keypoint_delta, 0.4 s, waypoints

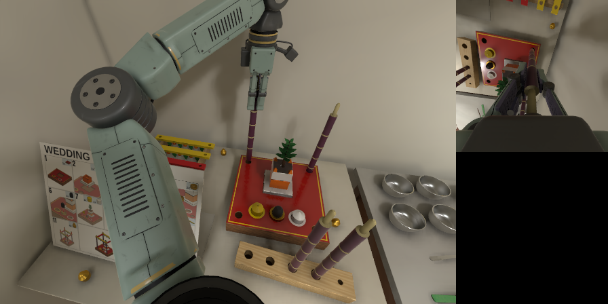R 76 286 498, -1 100 -1, 2 1 100, 18. Base. Head -14 44. Camera 1346, 0 70 72, 100 0 0

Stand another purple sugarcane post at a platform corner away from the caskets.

R501505500500500507500500493 B500500500
